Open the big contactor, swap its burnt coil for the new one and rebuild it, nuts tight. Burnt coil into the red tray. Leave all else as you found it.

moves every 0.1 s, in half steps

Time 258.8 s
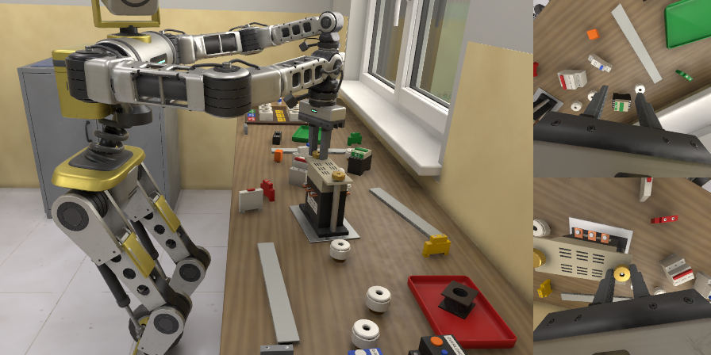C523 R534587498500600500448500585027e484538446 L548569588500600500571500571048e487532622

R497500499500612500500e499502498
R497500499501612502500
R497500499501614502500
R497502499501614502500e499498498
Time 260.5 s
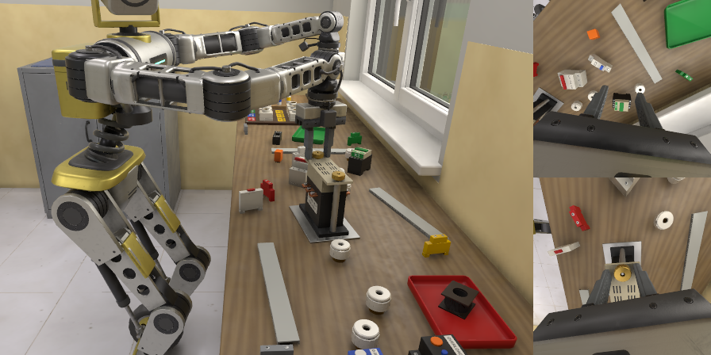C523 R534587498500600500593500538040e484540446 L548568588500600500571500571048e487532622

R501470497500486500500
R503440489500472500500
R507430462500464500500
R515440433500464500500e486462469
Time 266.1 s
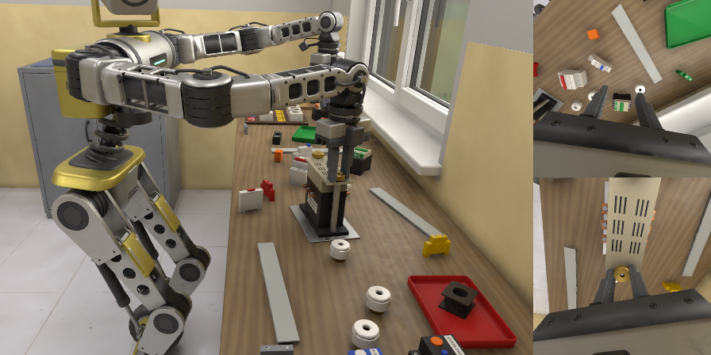C523 R542587465500600500586500552025e478539433 L547568588500600500571500571048e487532622

R502500499500524500500
hold
hold
R502500499500540500500
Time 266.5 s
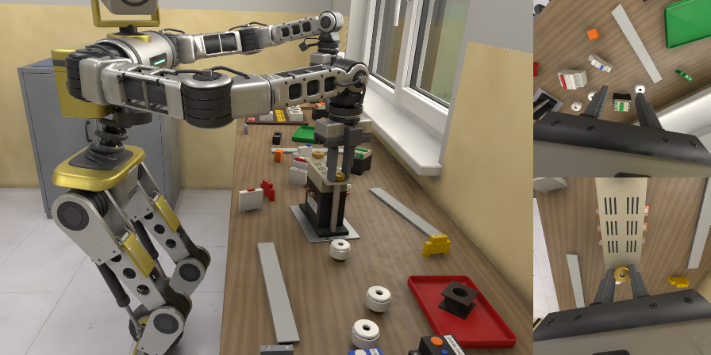C523 R542587465500600500590500543025e478539433 L547568588500600500571500571048e487532622

R502500499500572500500
R502500499500558500500
hold
hold
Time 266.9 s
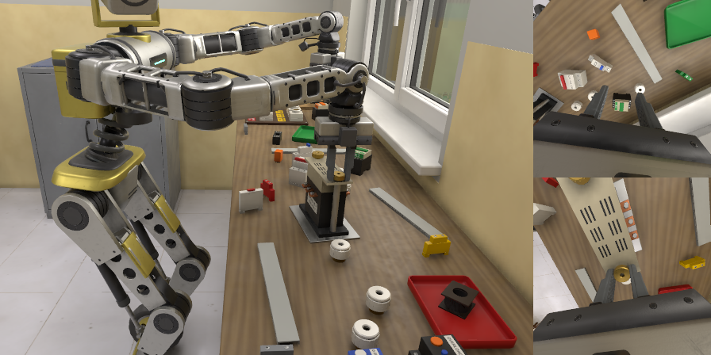C523 R542587465500600500599500510025e478540433 L547568588500600500571500571048e487532622

hold
R500500500500500500500
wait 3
R500500500500500500515
hold
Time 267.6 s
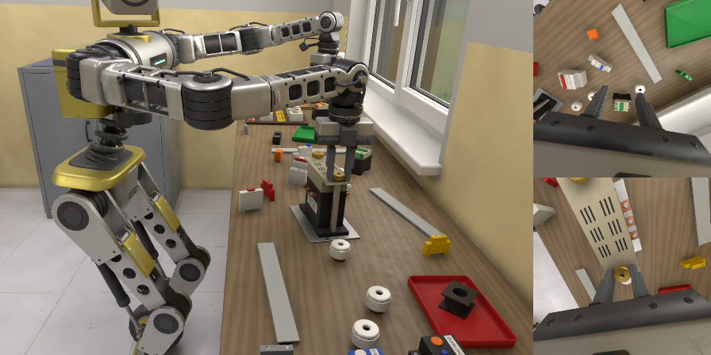C523 R542587465500600500599500510040e478540433 L548568588500600500571500571048e487532622

hold
hold
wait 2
R498472501500502500505 L500500500500500500532
R493442498500502500519
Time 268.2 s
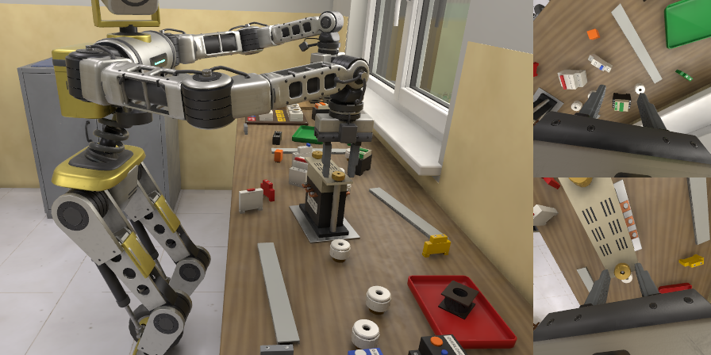C523 R542584465500600500600500509058e478539433 L548568588500600500571500571072e487532622

R472428496
R448434493500500500513
R426442492
R414454491500500500508e452474442
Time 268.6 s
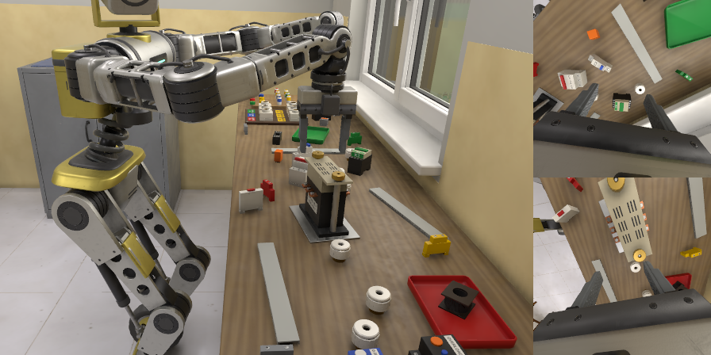C523 R530570464501600500600499509080e473534426 L548568588500600500571500571080e487532622

R407464489e446462441
R409470491e446470448
R422476493e456484461
R442484495
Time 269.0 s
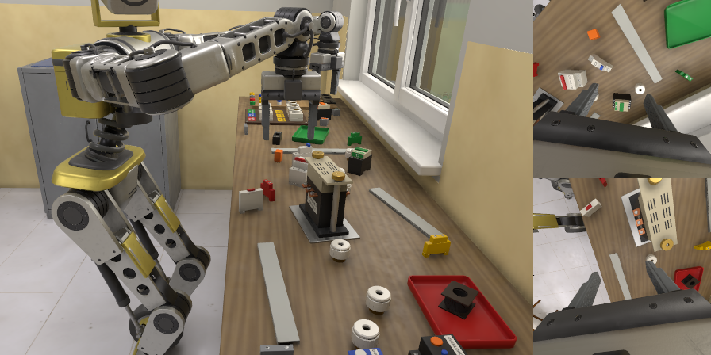C523 R512564462501600500600499509080e462529415 L547568588500600500571500571080e487532622

R468492497
hold
R500500500499500503500
hold
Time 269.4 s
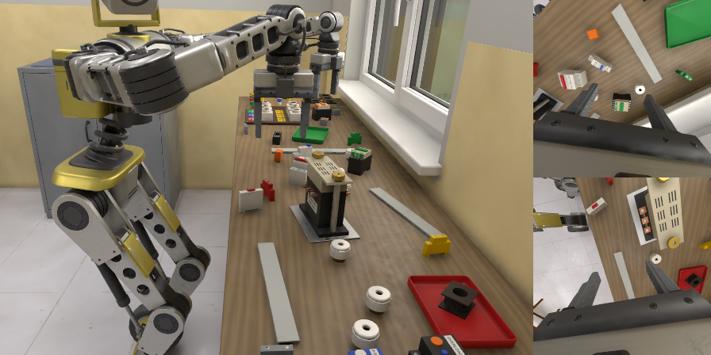C523 R510564461500600499600500509080e460528413 L548568588500600500571500571080e487532622

R500500500
hold
hold
hold
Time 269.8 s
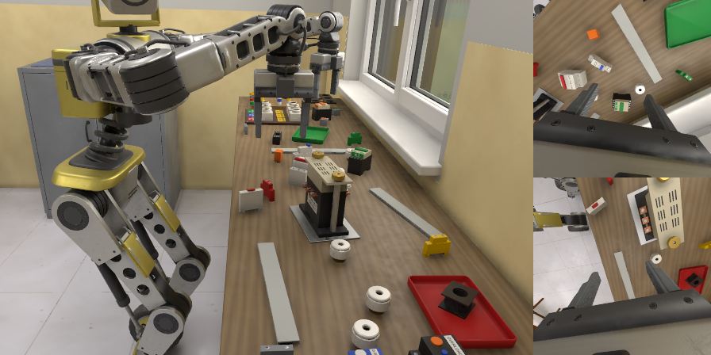C523 R510564461500600499600500509080e460528413 L548568588500600500571500571080e487532622

hold
hold
hold
